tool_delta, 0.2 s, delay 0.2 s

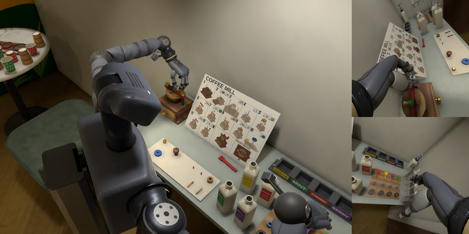R 336 799 385, 0 100 0, 91 0 41, 96, tips 15 -12 123, 21 106 124, 4 106 125, -13 107 122, -28 104 102. L 1 908 1147, -7 99 -12, -87 0 50, 9, tips 15 -33 124, 24 -57 125, 6 -58 125, -10 -42 57, -22 -41 52. Base. Camera 1939, -1 70 72, 100 1 0

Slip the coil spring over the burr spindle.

R500500500 L448547485504499473491t501490497i499505499m499504498r500500500l500500499 B500500500
